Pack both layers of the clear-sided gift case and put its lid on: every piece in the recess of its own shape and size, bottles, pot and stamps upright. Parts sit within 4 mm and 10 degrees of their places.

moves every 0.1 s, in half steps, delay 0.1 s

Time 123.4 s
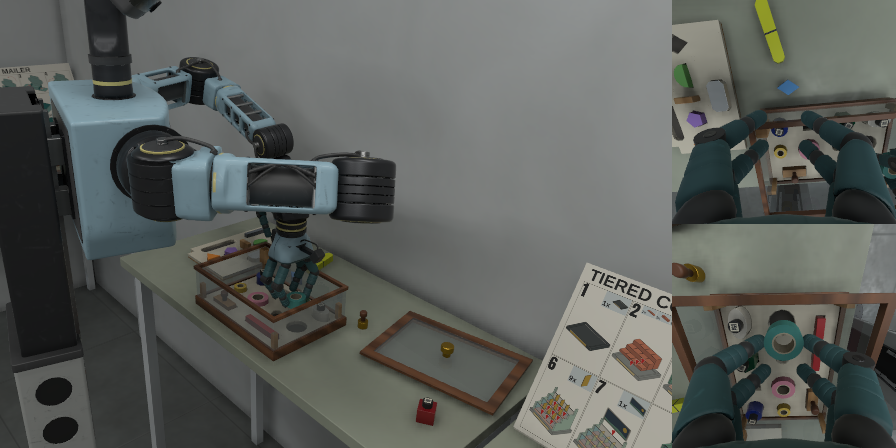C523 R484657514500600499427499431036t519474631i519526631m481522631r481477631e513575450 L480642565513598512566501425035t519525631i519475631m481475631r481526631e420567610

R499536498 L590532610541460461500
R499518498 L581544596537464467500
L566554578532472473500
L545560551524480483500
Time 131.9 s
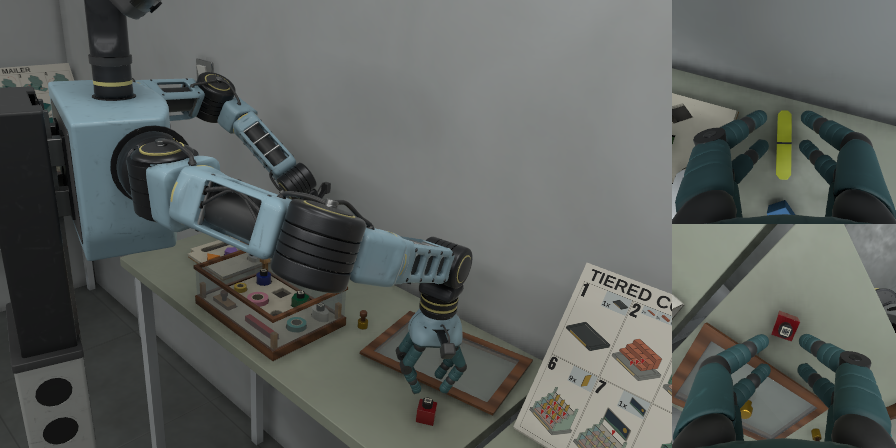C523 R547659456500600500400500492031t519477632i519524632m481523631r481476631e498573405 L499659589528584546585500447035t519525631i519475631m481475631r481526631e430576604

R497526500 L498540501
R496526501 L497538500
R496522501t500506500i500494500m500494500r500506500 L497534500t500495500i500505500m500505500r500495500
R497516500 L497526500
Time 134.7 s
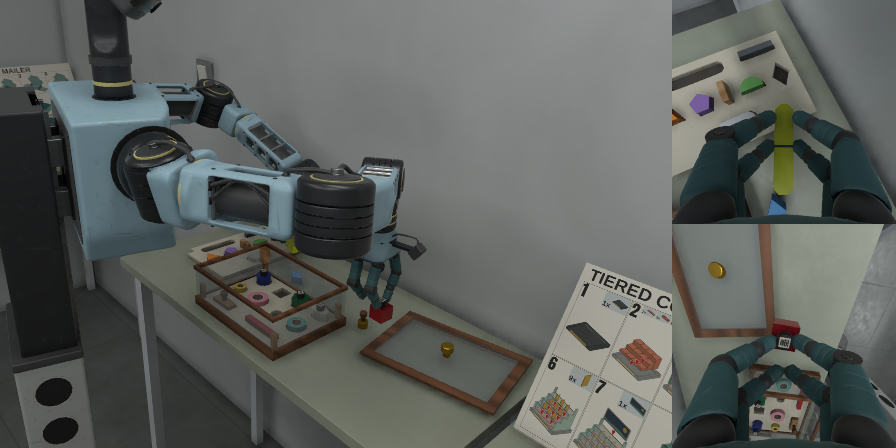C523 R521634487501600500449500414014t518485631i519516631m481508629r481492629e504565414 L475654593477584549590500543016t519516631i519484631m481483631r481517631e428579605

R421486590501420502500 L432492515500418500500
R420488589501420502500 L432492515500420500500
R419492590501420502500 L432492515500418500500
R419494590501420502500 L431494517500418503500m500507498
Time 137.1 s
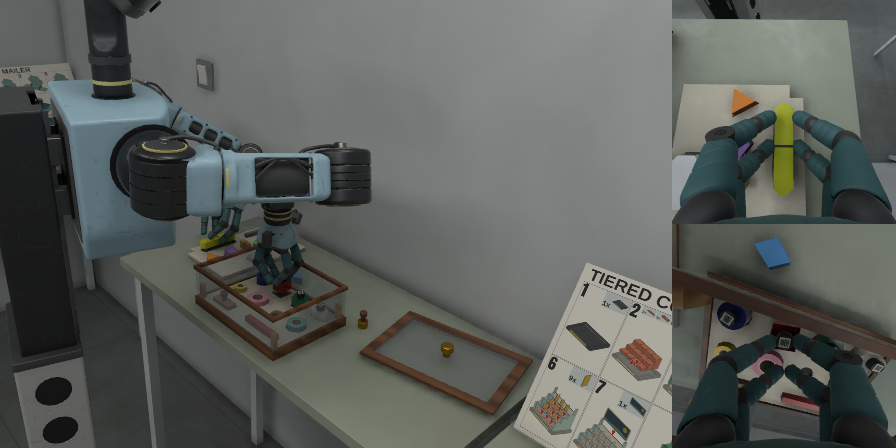C523 R476658540500600500590500455014t518485631i519516631m481508629r481492629e506577475 L429663602461584463431500572016t519516631i519484631m481483632r481517631e382582618

hold
hold
Lm500511496
hold
R501498494 L499498496r500489496
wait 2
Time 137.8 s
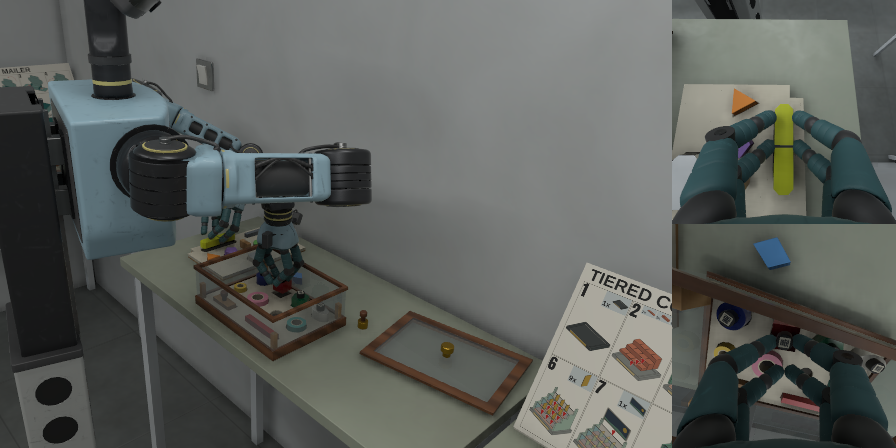C523 R476658540500600500590500455014t518485631i519516631m481508629r481492629e507577475 L429663602461584463431500572016t519516631i519484631m481483631r481517631e382582618

hold
L500498497
hold
Lr500488496
R496500498500510500500 L500500497m500512496
R492502499500526500500 L502502499
R490502500500532500500 L502506499
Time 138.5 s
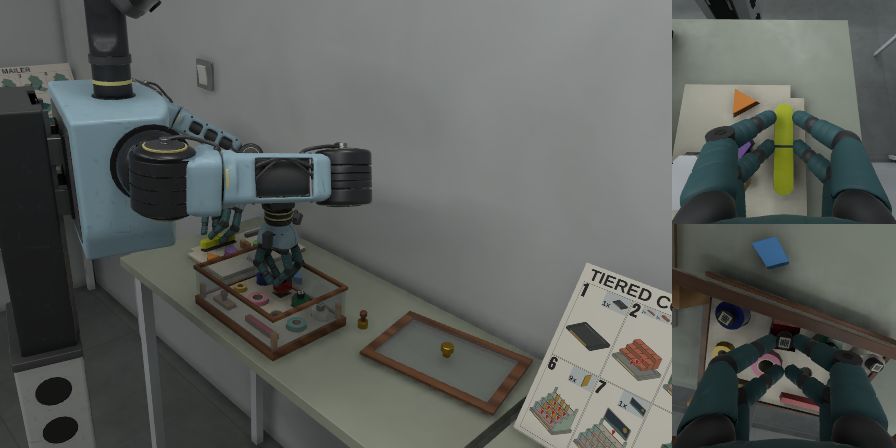C523 R476658540500600500588500453014t518485631i519516631m481508629r481492629e506577475 L429663602461584463431500572016t519516631i519484631m481483631r481517631e382582618

R492502499500524500500 L502510499
R496504498 L500512497
R499508498 L500512497
R499512498 L500508497
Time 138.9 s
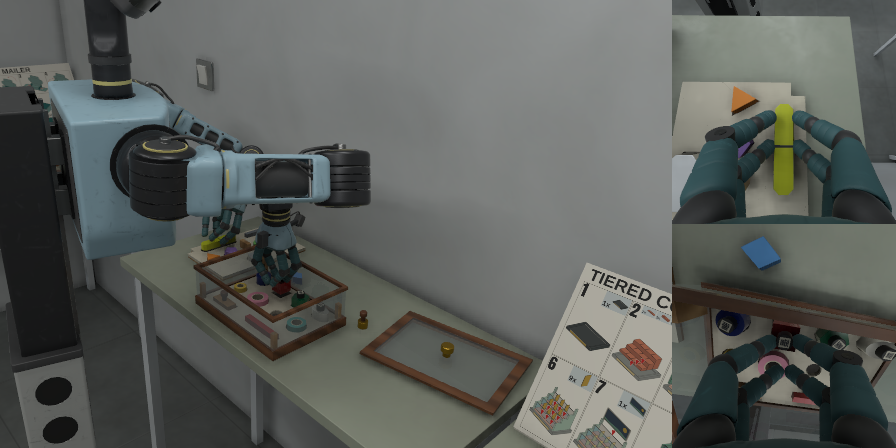C523 R475659540500600500582500442014t518485631i519516631m481508629r481492629e506578476 L429665602461584462431500572016t519516631i519484631m481483631r481517631e383583618

R499514498 L499506498r500487496
R500514497 Lt500505500i500494500m500507497r500493497
R500512497 L497502497m500506497r500494497
R500510497t500503499i500496499 L499500496t500507500i500493500m500503497r500498497
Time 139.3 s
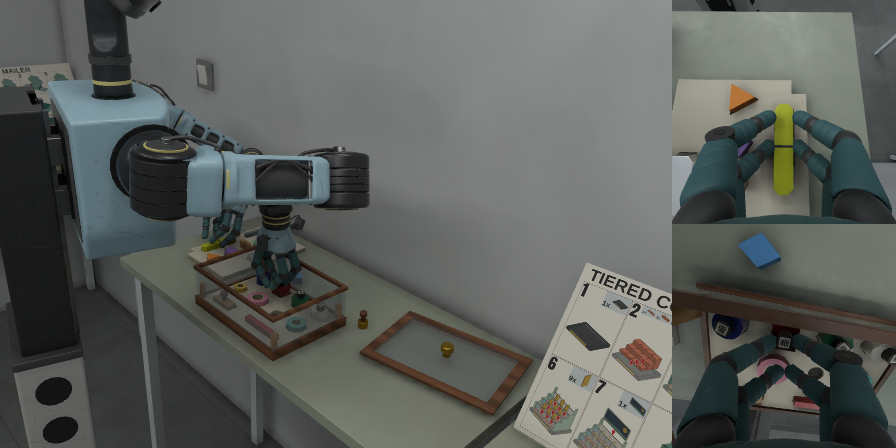C523 R475662541500600500582500442014t518485631i519516631m481508629r481492629e506579476 L429666602461584463431500572021t519519631i519482631m481483631r481517631e383584618

Rt500499500i500499500 Lt500504500m500502497r500499497
R497500497t500498500i500502500m500502500r500498500 L500498497m500500498r500500498
Rt500495500i500505500m500505500r500495500 Lm500499499r500500499
Lm500498500r500501500
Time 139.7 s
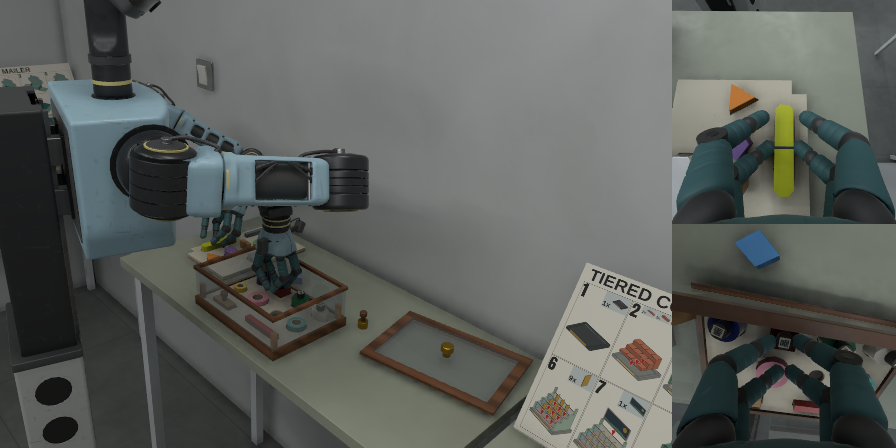C523 R475663540500600500582500442017t518484631i519517631m481509629r481491629e506580476 L429666602461584463431500572031t519524631i519477631m481482629r481518629e383584618

Rt500498500i500502500m500505501r500494501 Lm500498501r500502501
Rm500506502r500494502 Lm500496501r500503501
Rm500506502r500494502 Lm500496502r500504502
Rt500497500i500502500m500507501r500493501 L497496497
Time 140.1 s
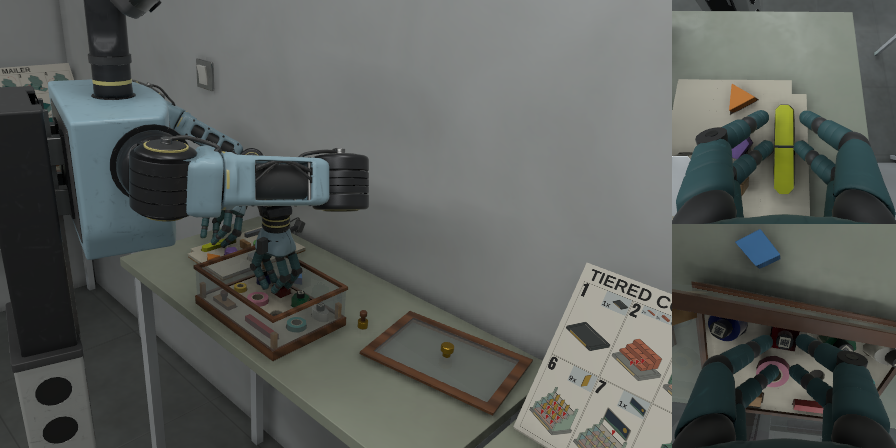C523 R475662540500600500582500442023t518481631i519520631m481515630r481485630e506580476 L430666602461584463431500572031t519524631i519476631m481479630r481520630e383584618

L497492497m500498501r500503501
R500496497 L499478498
R500492497m500502500r500498500 L499456498r500501500
R500478497 L499438498
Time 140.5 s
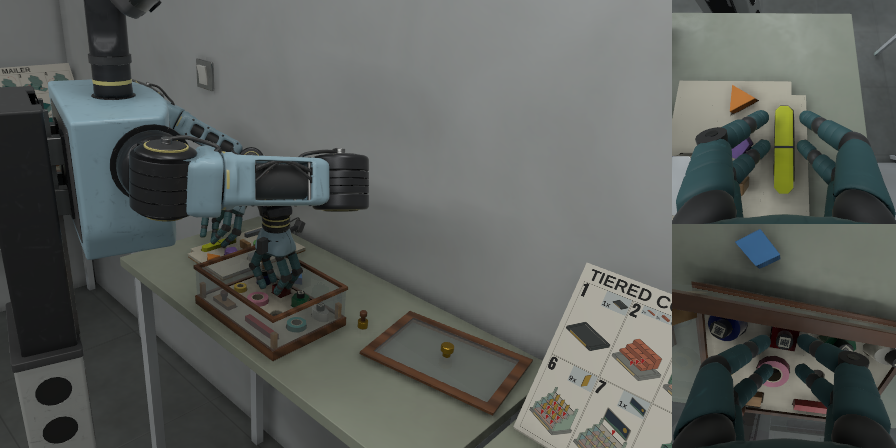C523 R475662540500600500582500442028t518478631i519522631m481521631r481479631e506579476 L429664602461584463431500572031t519524631i519476631m481477631r481523631e382583618

R499456498e503474500 L499432498
R499440498e505462496 L497442497e491482502
R499432498 L500462497e497482503
R500442497 L499480496498500501500e501490502
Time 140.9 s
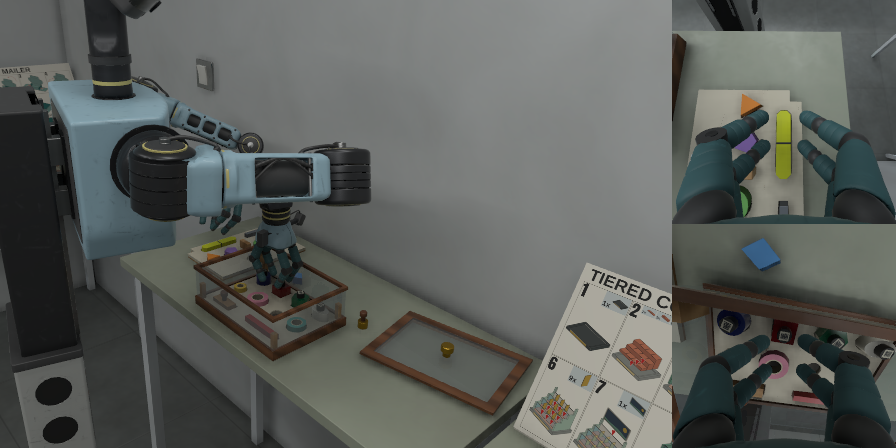C523 R475655541500600500582500442028t518478631i519522631m481522631r481478631e507574475 L429654602461584463431500572031t519524631i519476631m481477631r481524631e379579618

R500462497500502500500 L500490497
R500480497
hold
hold
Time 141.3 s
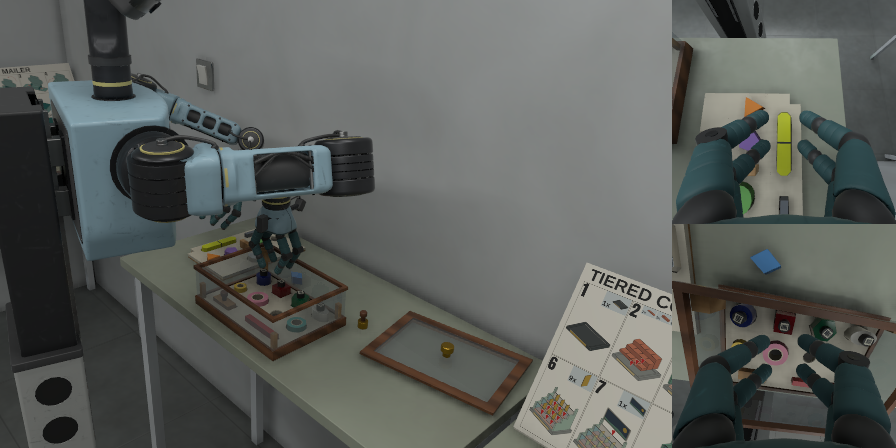C523 R475649541500600500581500442028t518478631i519522631m481522631r481478631e507572475 L430652602461584462431500572031t519524631i519476631m481477631r481524631e380579618

hold
R509484492500492500500 L510482490503502497500t500504500i500496500m500495500r500504500
R521472485500482500500 L524466483506506495500
R542464476500468500500 L550456467510514490500
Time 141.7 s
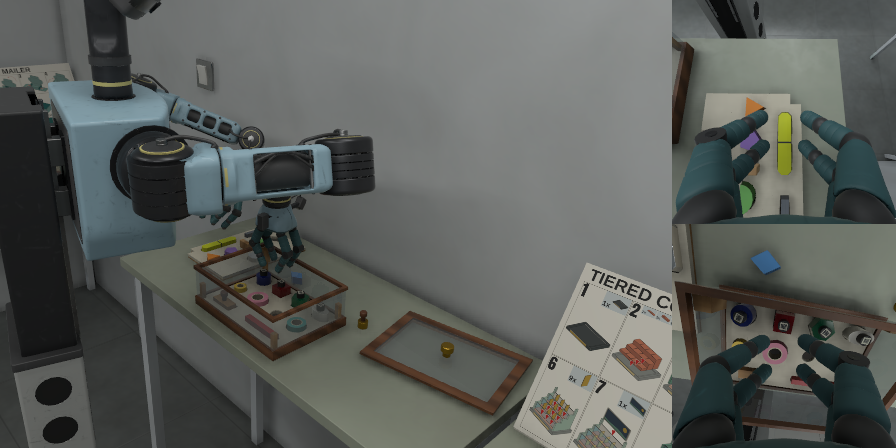C523 R476647540500600500583500445028t518478631i519522631m481522631r481478631e508571473 L431650601461585464432500573037t519526631i519474631m481474631r481526631e380578618

R559466467500456500500 L575456449513520484500
R578470459500442500500 L600462433518528478500i500499500r500501500
R590476455500432500500 L620468422520532474500
R597482448500426500500 L632474415520536468500
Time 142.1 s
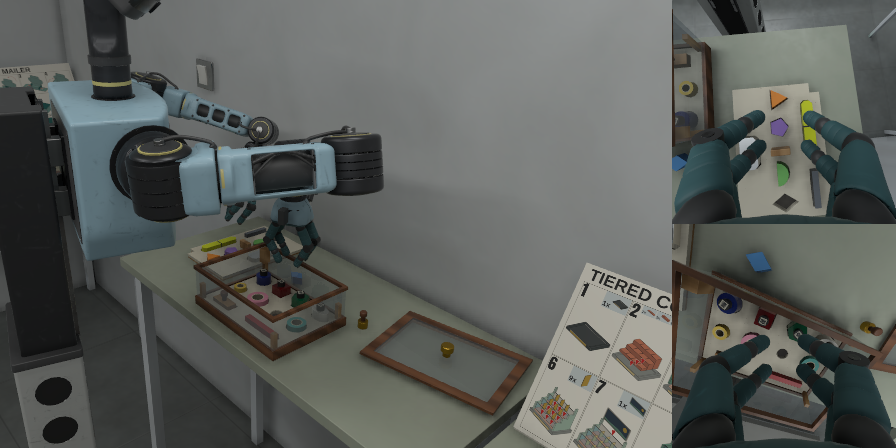C523 R487642534500600500596500471028t518478631i519522631m481522631r481478631e511568464 L446644592466591477443500582039t519528631i519472631m481472631r481528631e391578619

R602486447500422500500 L637482411519538466500
R605492445499420498500 L638490410516540463500
R605496445499420498500 L638496410515540462500e619498462
R605500445499420498500 L632504415514536463500
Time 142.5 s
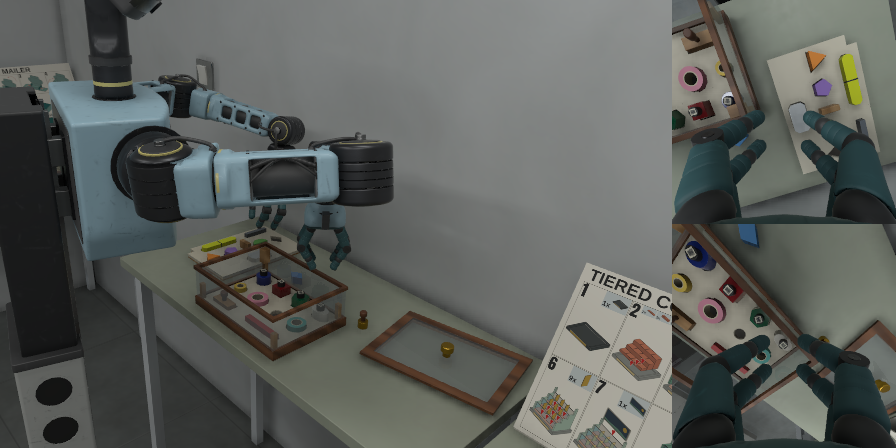C523 R505640526500600500599500516028t518478631i519522631m481522631r481478631e513568452 L469642578481598493462500593039t519528631i519472631m481472631r481528631e410578614

R603506446500420500500 L618514424511534466500
R599520450500424500500 L594534438507526471500
R590538455500430500500 L570552456505520478500
R560562469500452497500 L541564474503512485500
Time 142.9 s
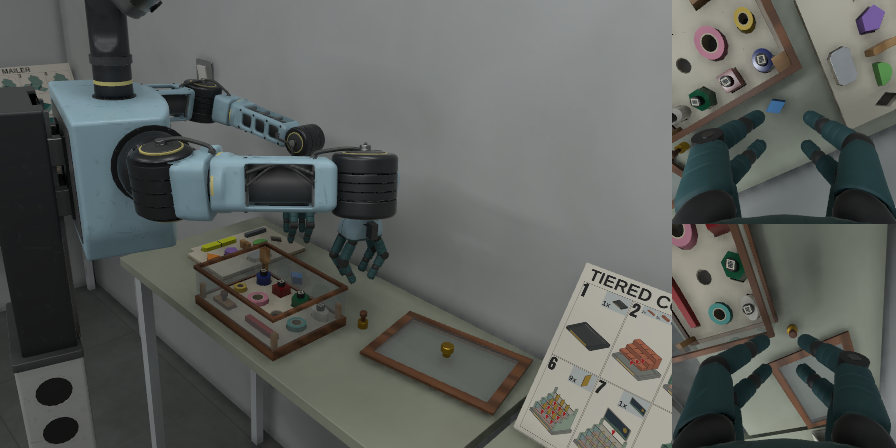C523 R522643517499600500583501556028t518478631i519522631m481522631r481478631e513569444 L487647567496600500478500598039t519528631i519472631m481472631r481528631e424580607

R530578483500474497500 L518568490
R508576494 L503562497
R499562498 L497550503
R497540500 L496534501
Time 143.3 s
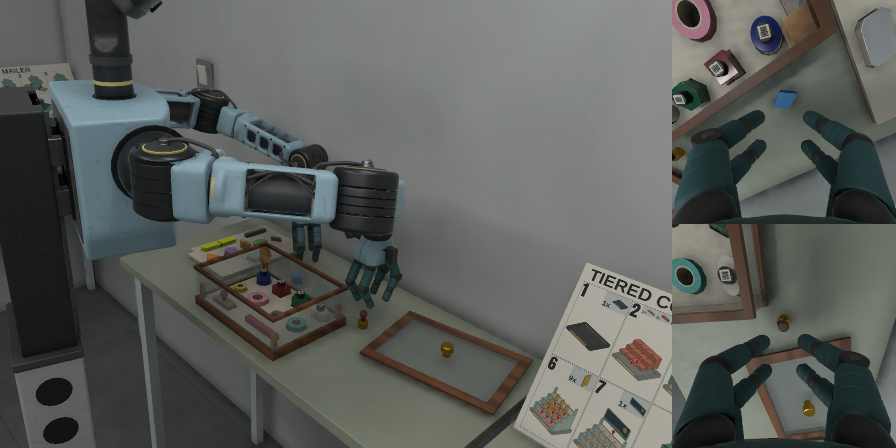C523 R526655515500600500576500565028t518478631i519522631m481522631r481478631e513575444 L489657566500600500481500598039t519528631i519472631m481472631r481528631e426584605

R497522500 L497520500
L497510500
R497502500500500500500
hold
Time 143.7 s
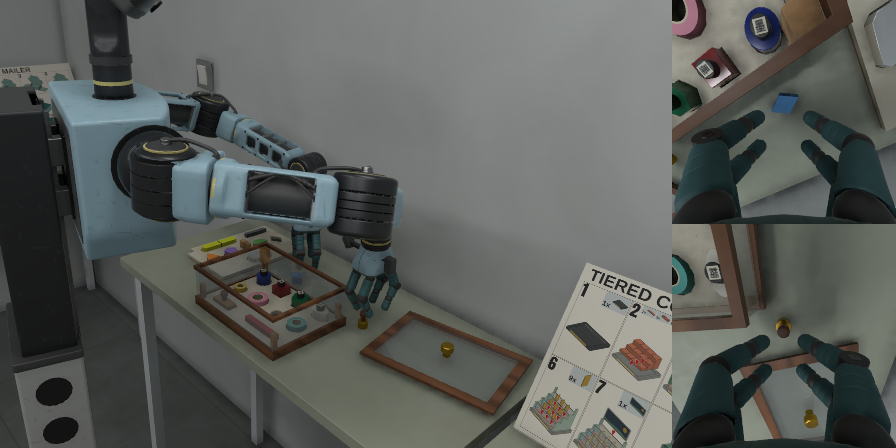C523 R526658515500600500576500565028t518478631i519522631m481522631r481478631e513576445 L489660566500600500481500598039t519528631i519472631m481472631r481528631e426586605

R497500500
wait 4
R497498500 L497500500
R497498503
hold
hold
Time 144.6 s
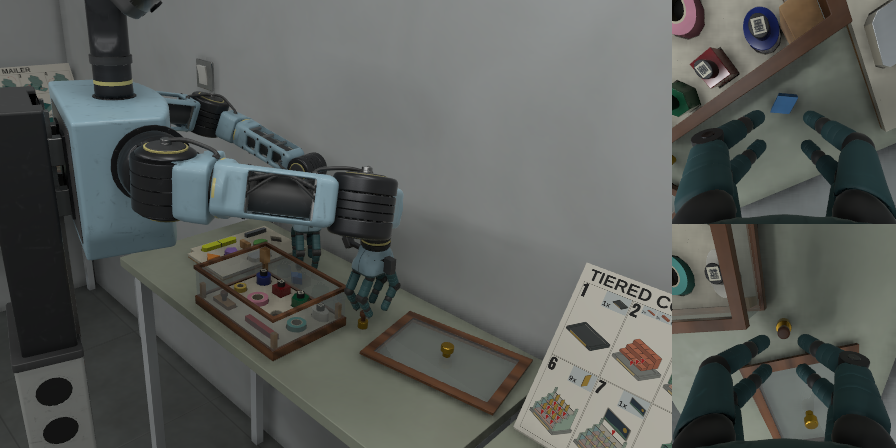C523 R526658516500600500576500565028t518478631i519522631m481522631r481478631e513576445 L489660566500600500481500598039t519528631i519472631m481472631r481528631e426586605

hold
hold
R499508498 L497510500
R499516498 L497524500
R499526498e499508508 L497536500
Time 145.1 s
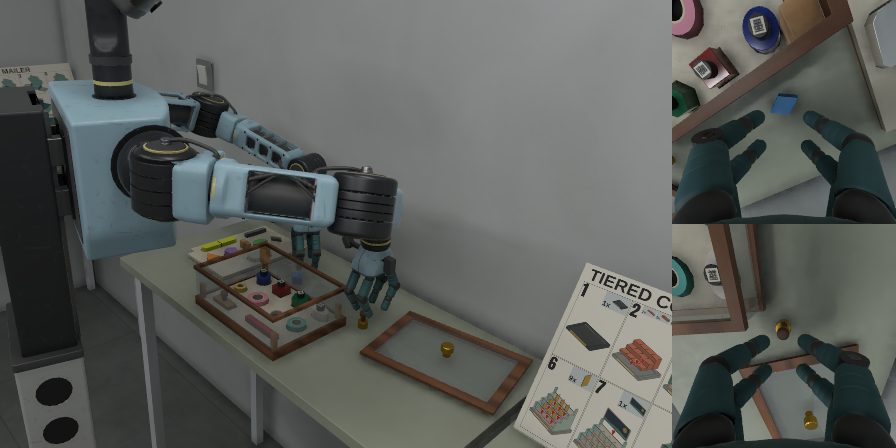C523 R526660516500600500576500565028t518478631i519522631m481522631r481478631e513577445 L489661566500600500481500598039t519528631i519472631m481472631r481528631e426586605

R500528500e500508516 L499540498
R500528500 L499538498
R499524498t500505500i500494499m500495500r500504500 L497534500t500494500i500506500m500506500r500494500
R497518500m500491500 L497526500t500498500i500503500m500503500r500497500
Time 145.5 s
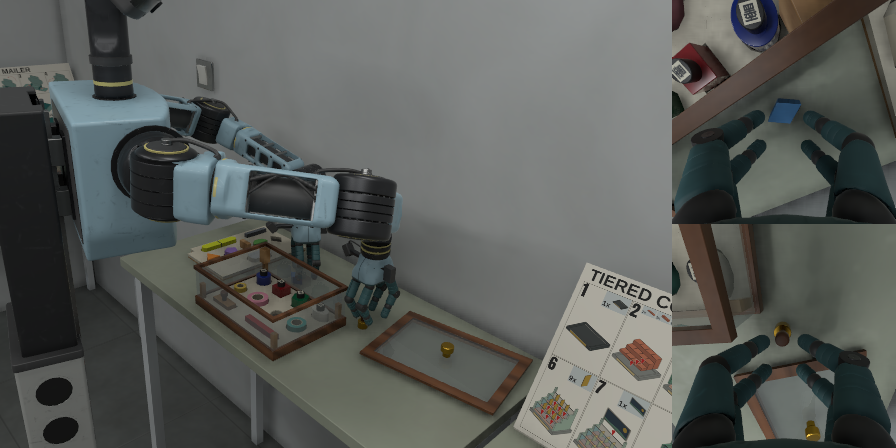C523 R526664516500600500576500565026t518479631i519521631m481521631r481479631e512578447 L489668566500600500481500598037t519526631i519473631m481473631r481527631e426589604

R497512500t500505500i500495500m500496500r500504500 L497518500t500495499i500508498m500508498r500492498
Rt500505500i500496500m500496500r500504500 Lt500495500i500505500m500505500r500495500
Rt500504500i500496500m500497500r500504500
Rt500503500r500504500 Lt500496501i500503501m500503501r500497501
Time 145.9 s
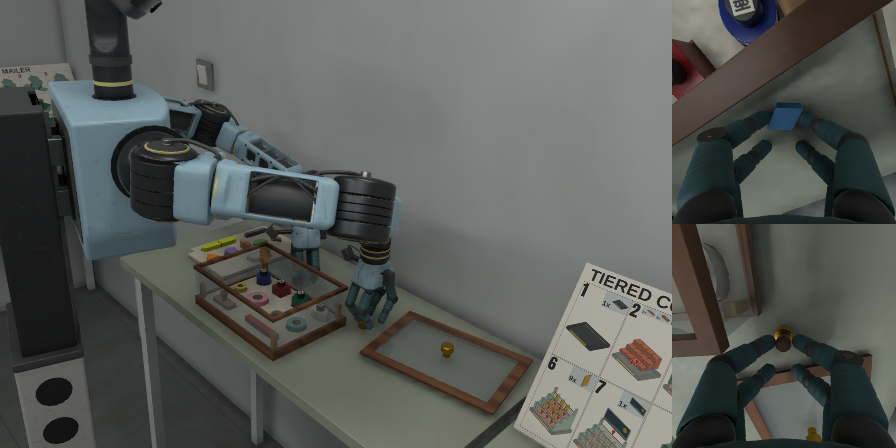C523 R526666516500600500576500565014t518485631i519515631m481515631r481484631e512579447 L489670566500600500481500598026t519521631i519479631m481479631r481520631e426591603

Rt500502499i500497499m500498499r500503499 Lt500499500i500502500m500501500r500499500
Rt500505498i500492497m500494498r500506498 Lt500496498i500507497m500506498r500494498
R499498498i500490496m500493497r500507497 Lt500494497i500510496m500508497r500492497
R499494498t500506498m500493498r500507498 L497496500
